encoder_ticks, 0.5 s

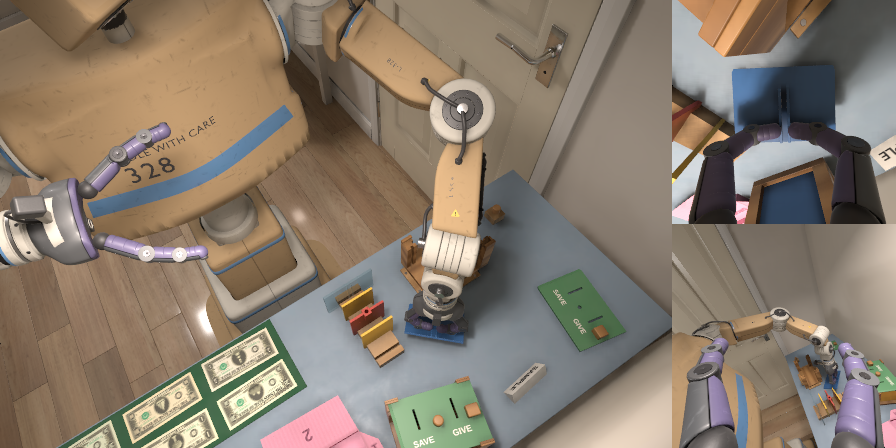R joints 73 48 -34 144 -45 4 -131, 280 -31 1349, 15 98 -14, 89 -19 -41, 126, tips 0 -74 146, 0 74 147. L joints 76 24 -114 69 -52 -2 5, 440 248 816, 7 -6 -100, 68 74 0, 7, tips 0 13 130, 0 -11 130. Torso joints 595. Base. Camera 656 15 1770, -49 17 -86, 50 86 -11
2877,2599,1664,3682,1538,2092,552,126,0,-74,146,0,74,147,2917,2318,746,2832,1451,2020,2102,7,0,13,130,0,-11,130,595,0,0,2048

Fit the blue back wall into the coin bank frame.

2878,2599,1663,3681,1538,2092,552,126,0,-74,146,0,74,147,2894,2503,783,3032,1636,1929,2042,0,0,10,129,0,-7,128,595,0,0,2048
